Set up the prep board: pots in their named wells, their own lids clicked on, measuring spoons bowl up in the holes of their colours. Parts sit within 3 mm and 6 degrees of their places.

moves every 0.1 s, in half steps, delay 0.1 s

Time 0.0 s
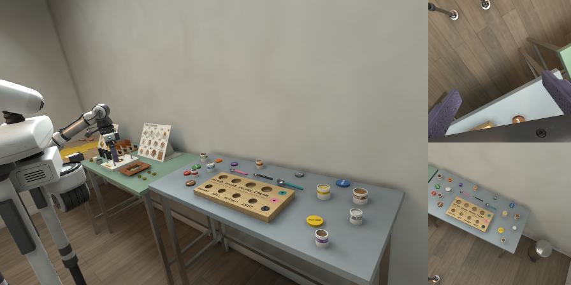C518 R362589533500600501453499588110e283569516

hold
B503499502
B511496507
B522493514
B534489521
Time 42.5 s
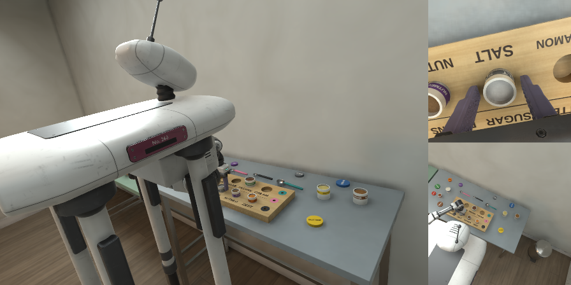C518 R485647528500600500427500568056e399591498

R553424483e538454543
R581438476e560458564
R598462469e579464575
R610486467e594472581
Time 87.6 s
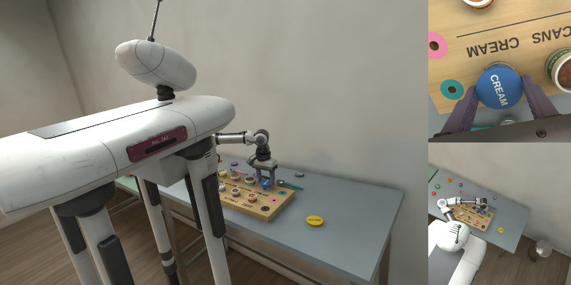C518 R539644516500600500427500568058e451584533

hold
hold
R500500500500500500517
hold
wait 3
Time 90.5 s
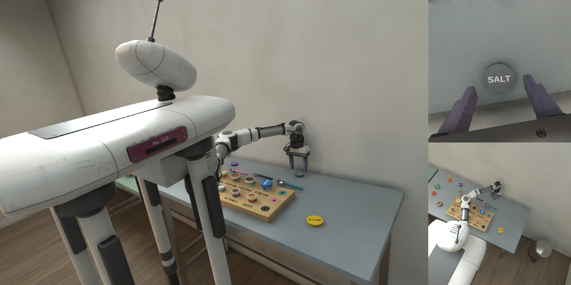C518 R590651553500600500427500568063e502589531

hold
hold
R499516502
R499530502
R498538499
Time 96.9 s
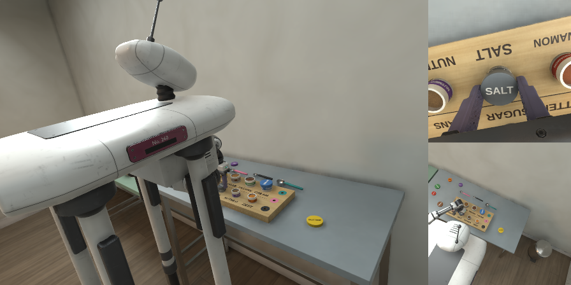C518 R485646528500600501427500568046e399588498

hold
hold
hold
R500482506
R498462516
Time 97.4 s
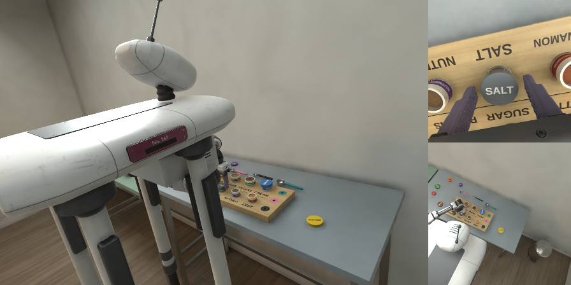C518 R485645528500600500427500568063e399588498

R495448545
R490450575
R488460598
R487474608e524484528
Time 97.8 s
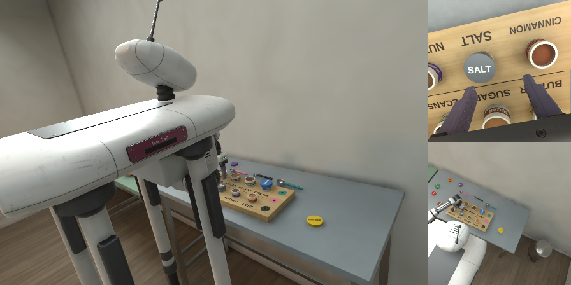C518 R483636539500600500427500568063e401585500

R486486610
R485494612
R487498608
R487502600e533500533
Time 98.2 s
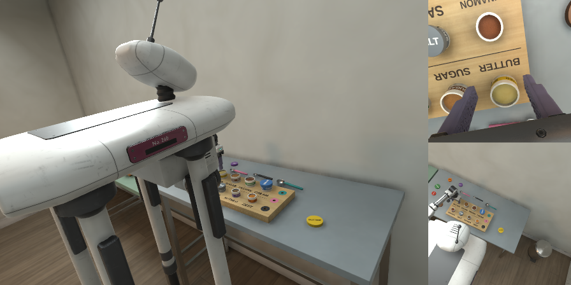C518 R479633563500600500427500568063e408583508

R491506579e528500527
R492510559e522502521
R496512535e511506510
R498510518
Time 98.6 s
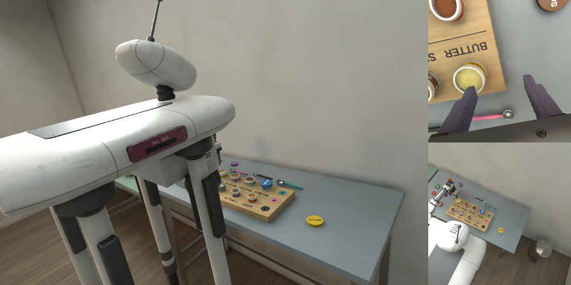C518 R477635575500600499427500568063e413583512

R500506506
R499502502
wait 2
B500501500
B499505500
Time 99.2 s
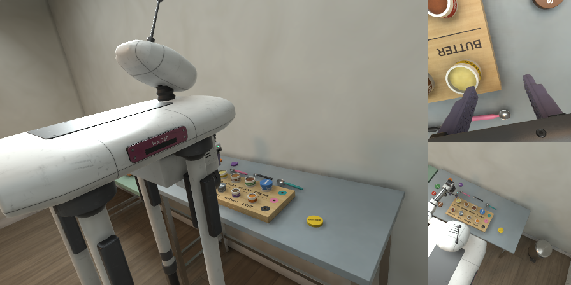C518 R477636577499600500427500568063e414584513

B499512500
R499500502501500498500 B498519500
B497525500
B496530501
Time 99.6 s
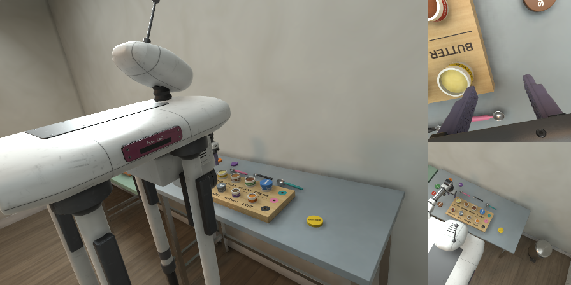C518 R473635580500600500427500568063e410584516

B495535501
B495539500
B495542500
B495544500
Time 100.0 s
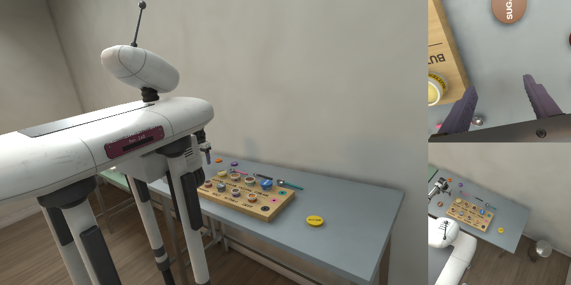C518 R461635588500600500427500568063e399584523

B495545501
B494545501
B494543501
B495541500
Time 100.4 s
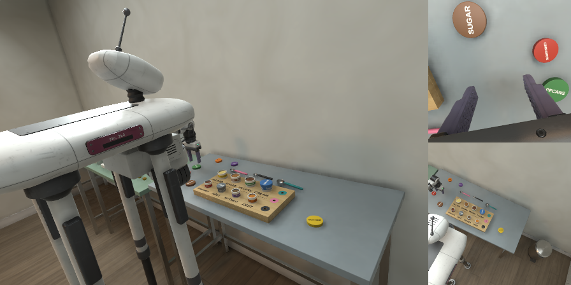C518 R446636599500600500426500568063e384584534

B496539500
B496535500
B496530500
B497525500
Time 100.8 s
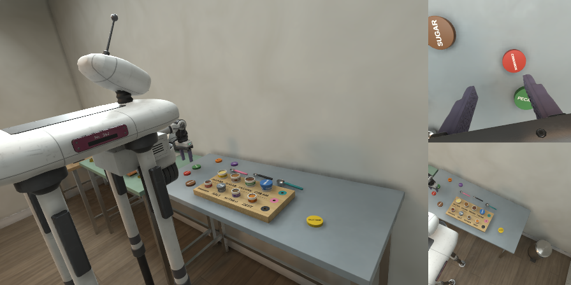C518 R434636608500600500426500568063e371584543

R501500498 B498519500
B498513501
hold
hold
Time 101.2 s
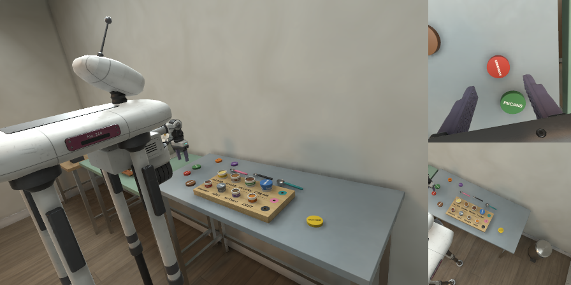C518 R427636613500600500426500568063e364584548

hold
hold
hold
hold
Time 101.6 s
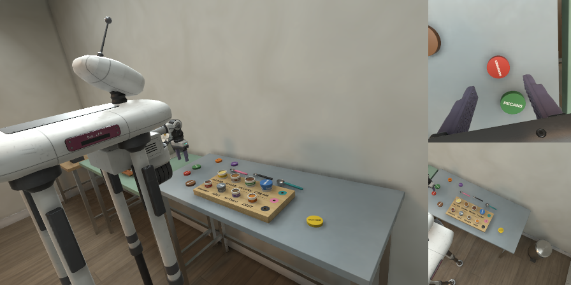C518 R428636612500600500426500568063e364584548

hold
R502522501
R504548501
R506578500
R506592500e502544505
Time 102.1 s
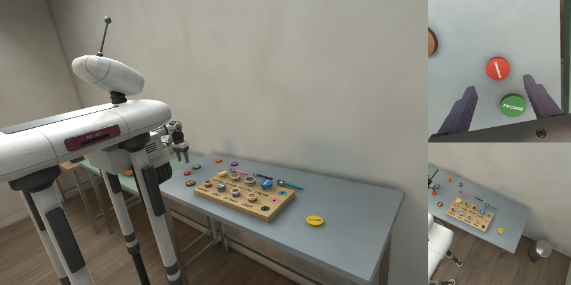C518 R428640612500600501426500568063e364587549

R506584502
R504564501
R500540500
R500524500500500500472
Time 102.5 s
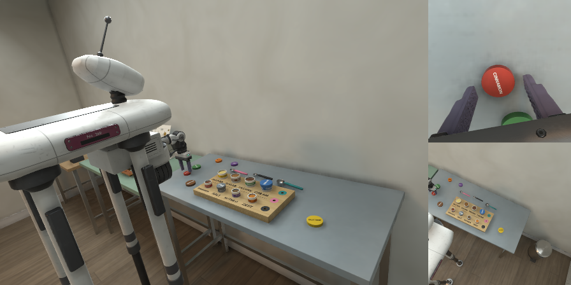C518 R429657612500600500427500568063e364596549

R499510502
R500506500
hold
hold
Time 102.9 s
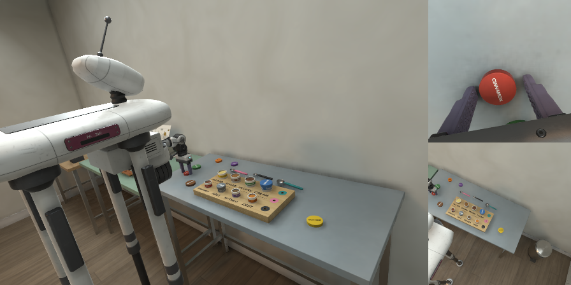C518 R429659613500600500427500568063e364597549

hold
hold
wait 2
R507486486
R516472467e489480496
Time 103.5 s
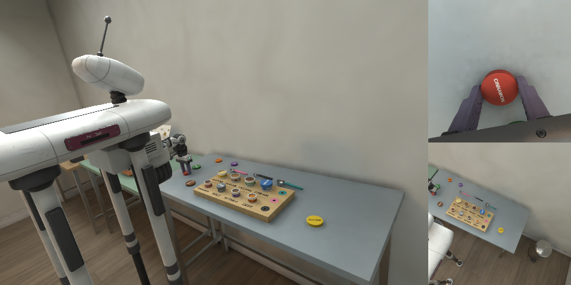C518 R429659612500600500427500568047e364597549

R532462439e488474491
R544460418e488478491
R552464404e492486493
R550466401
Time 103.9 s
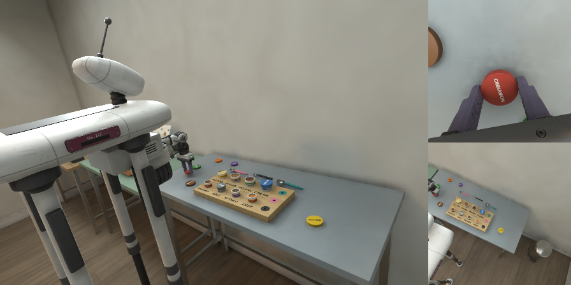C518 R435653602500600501427499568047e362593547

R552470397
R554470398e507480505
R554470398497500501500
R554470398
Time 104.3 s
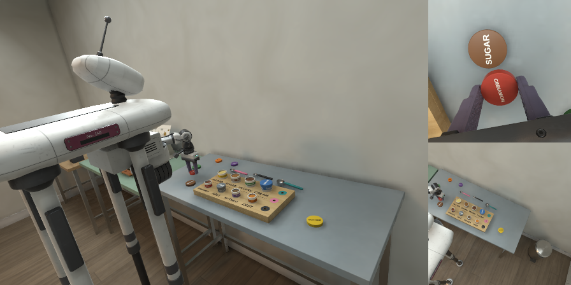C518 R446646582501600501426499568047e362590547

R554468398
R554470398
R552472402e542474530
R550478408
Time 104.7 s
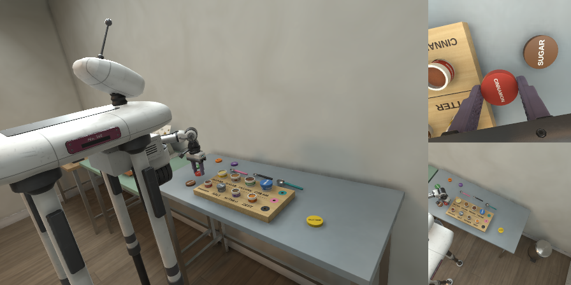C518 R457640562500600501426499568047e367586551

R540486425
R529494442
R519500466
R511504483
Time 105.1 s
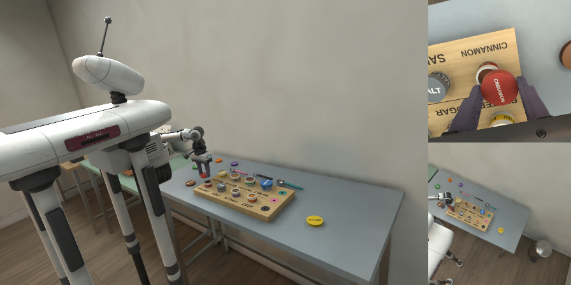C518 R465637547500600501426500568047e376582557

R505506493
hold
hold
hold
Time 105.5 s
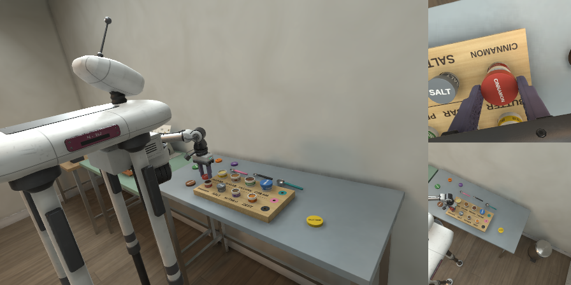C518 R467638544501600500426500568047e377582558

R504514501
R506530502
R506536502
R504530501
R500524500
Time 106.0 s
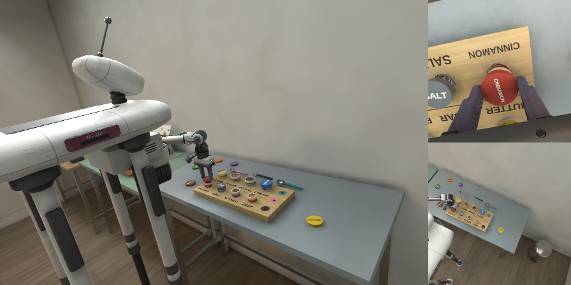C518 R468642545501600500426500568047e378585559

R500522500
R500524500e500506500
R500520500
hold
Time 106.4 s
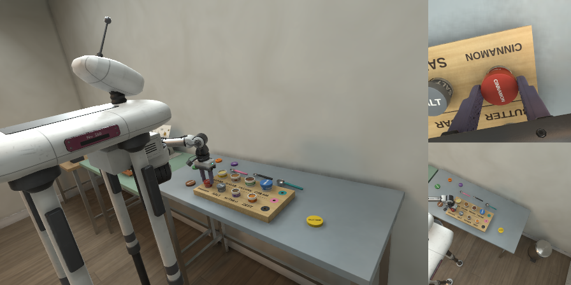C518 R468646545501600500427500568047e378587559

hold
R501508503
R501502503
R501500503
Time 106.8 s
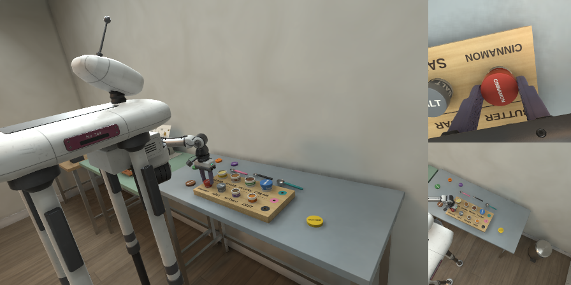C518 R468646545501600500427500568047e378586559

hold
hold
R500500500502500501517
hold
hold
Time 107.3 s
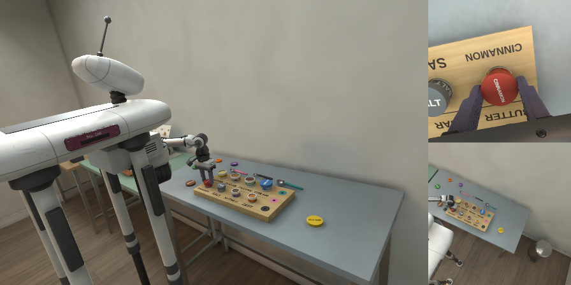C518 R468646545500600501427500568048e379586559

hold
hold
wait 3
R496482505
R490466511498500499512
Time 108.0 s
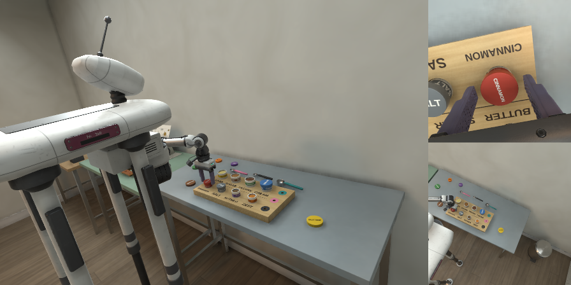C518 R468646545500600501427500568064e378585559

R471460532
R451468553
R436486571e432500452
R432504576e435508451
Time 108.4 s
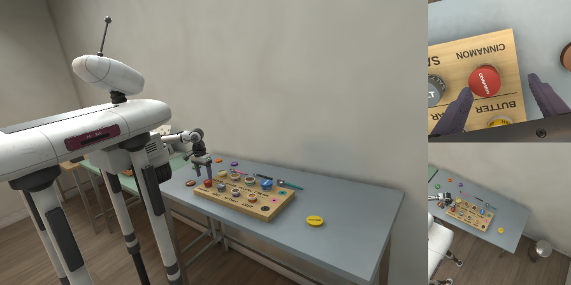C518 R462639550500600500426500568076e372584555

R432520577e440518453
R432526576e448520456
R437534569e457520461
R444536561
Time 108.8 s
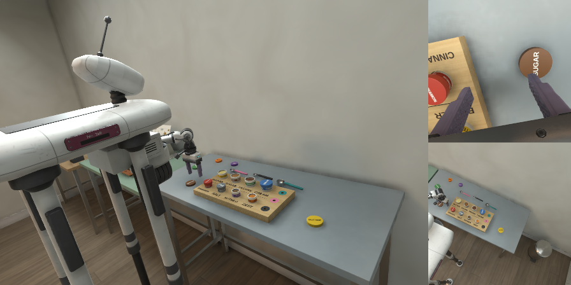C518 R448642565500600500427501568076e360587545

R460536545
R475532529
R488524515
R496516505
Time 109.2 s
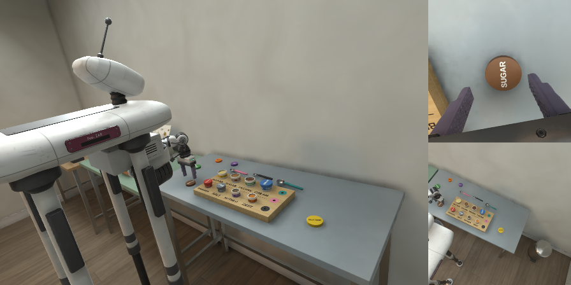C518 R439649575500600500427500568076e356592541

R499508502
hold
hold
hold
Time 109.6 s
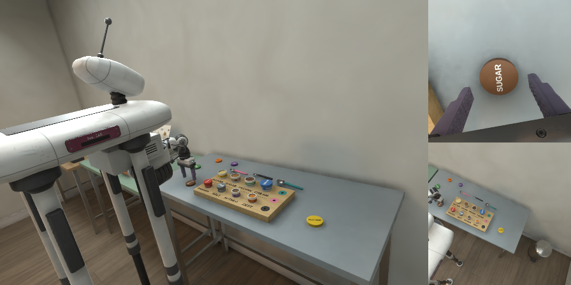C518 R439651576500600500427500568076e356593540

R501514498501500498500
R499530497
R499536497
R500532500
R500524500
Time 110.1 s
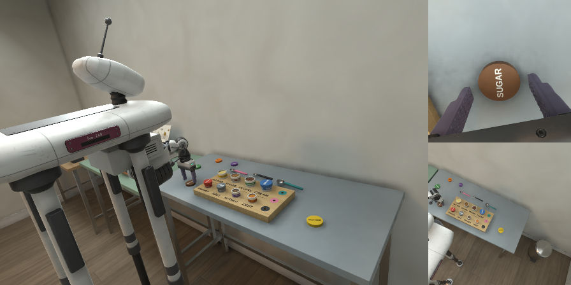C518 R438656575501600500427500568076e355596540

R500516500500500500472e500498500
R500508500e500496500
hold
hold
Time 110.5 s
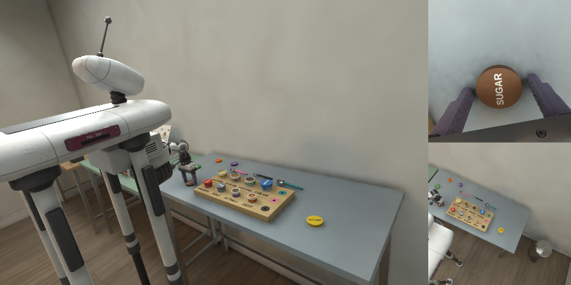C518 R438659575501600500427500568076e355596540

hold
hold
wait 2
R503478499
R508454496
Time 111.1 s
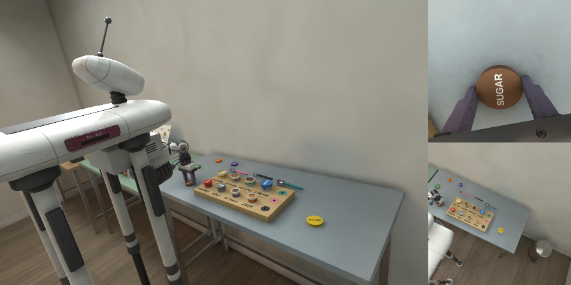C518 R439659575501600500427500568058e355597540

R526428488
R548416479
R573424469e553452549
R590442462499500502500
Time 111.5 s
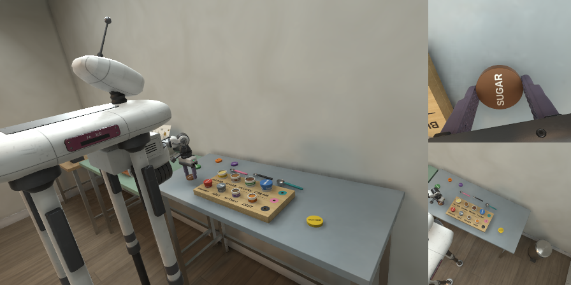C518 R443647573501600501426500568058e358591543

R603464456
R607476456
R610484455
R610486455e607480556
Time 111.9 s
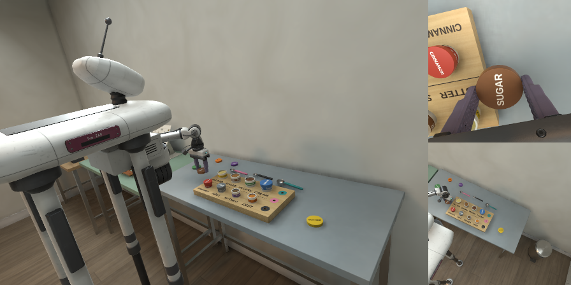C518 R463638565500600500426499568058e374584556

R610486455e610478548
R608488454e611480540
R605490455e616486531
R600492457e613492524
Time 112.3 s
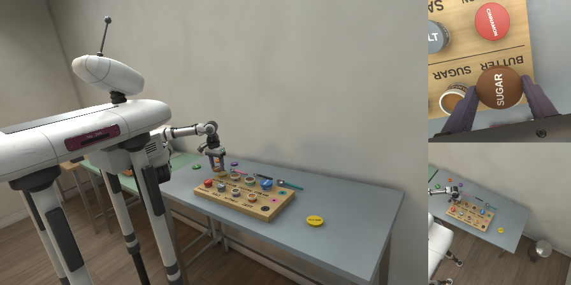C518 R485635557500600500426500568058e396580566

R582498466e593494514
R562504476
R537506486
R520508492
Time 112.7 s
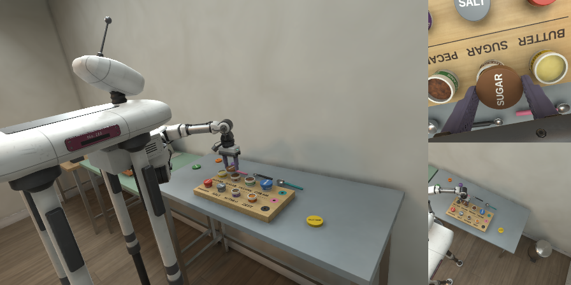C518 R503634550500600500426500568058e415579570

hold
hold
hold
R498516499
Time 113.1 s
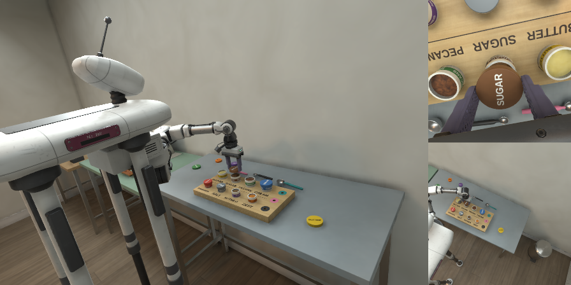C518 R505635549500600500426500568058e418579571

R497534501
R497538501
R497532501
R498526499
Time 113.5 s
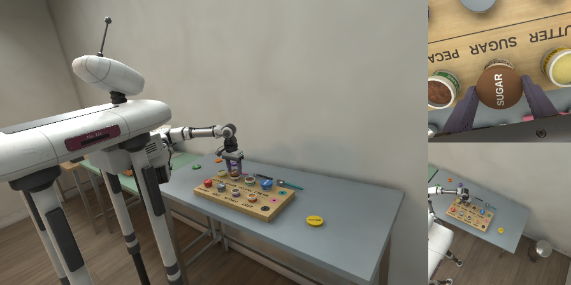C518 R505641549500600500426500568058e417582571

R500524500
R500518500e500500500
R500516500e500498500
R499516502e504504499
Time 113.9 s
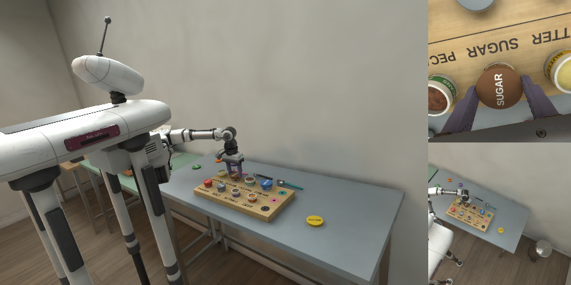C518 R505644549501600500427500568058e417584571

R499514502
R499508502
R500500500
hold
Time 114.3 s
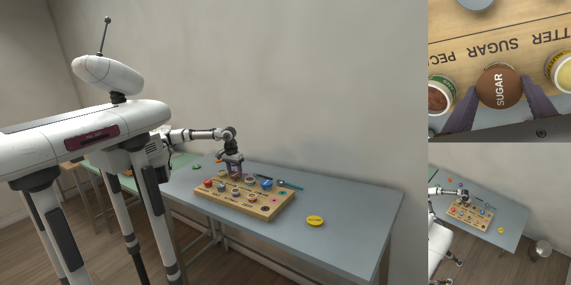C518 R505644549501600500426500568058e417584571

hold
R500500500500500500517
hold
hold
hold
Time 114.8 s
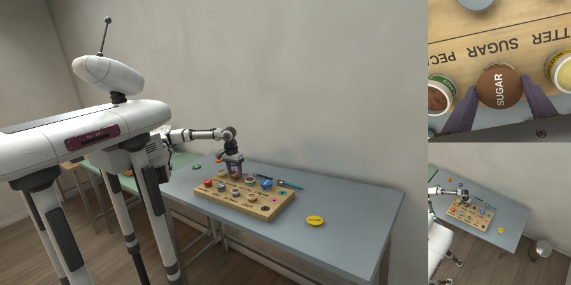C518 R505644549501600500426500568058e417584571

hold
hold
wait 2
R499480508
R501462520500500500488
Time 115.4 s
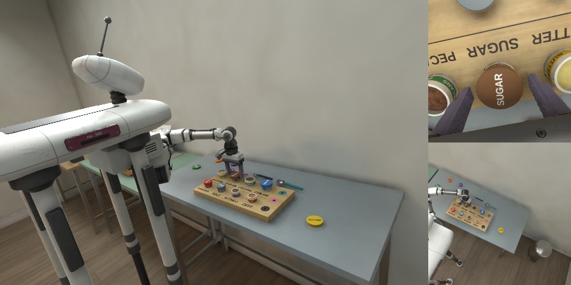C518 R505644549501600500426500568075e417584571

R503458552
R502470582e486484497
R505488604
R505504610
